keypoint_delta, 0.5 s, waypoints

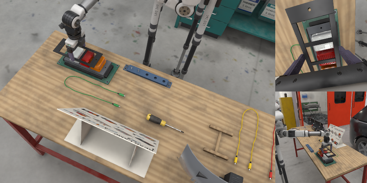R -242 990 829, 0 100 1, 39 -1 92, 103. Base. Camera 1106, 7 86 51, 100 -8 0

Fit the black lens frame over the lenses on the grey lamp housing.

R544514497503500504500500495 B500500500
